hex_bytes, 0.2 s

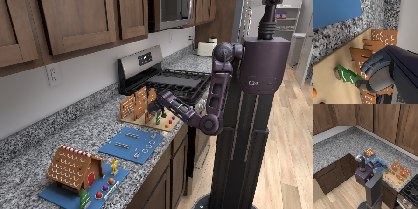R -9 547 1094, 28 75 60, -95 9 31, 19, tips 13 24 105, 18 55 106, 3 56 105, -10 56 102, -23 58 92. Base. Camera 1544, -1 41 91, 100 1 0

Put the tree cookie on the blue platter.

8518058F18027DC808E1480182F8018007C18018007CB8018007CB8007FF7C8800800800800
